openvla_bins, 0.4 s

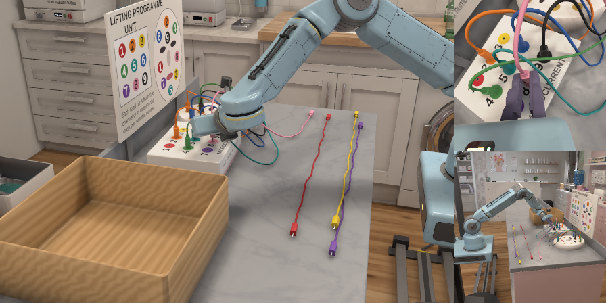R -27 -54 1152, -31 18 93, 93 -17 34, 11. Base. Camera 554, 0 -90 -44

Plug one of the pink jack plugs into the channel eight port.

129 132 130 129 127 127 0 128 128 128
